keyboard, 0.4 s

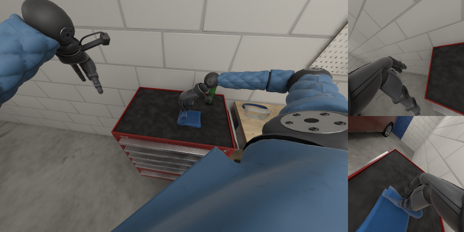R 64 474 485, -3 100 1, -97 -3 22, 2, tips 16 36 125, 24 54 125, 6 55 126, -13 48 121. L -295 241 388, 0 100 0, 59 0 -81, 96, tips 17 13 122, 29 -106 123, 6 -107 125, -18 -107 121. Camera 558, 0 74 67, 100 0 0

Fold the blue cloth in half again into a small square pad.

R> d26 f29 s6 x2
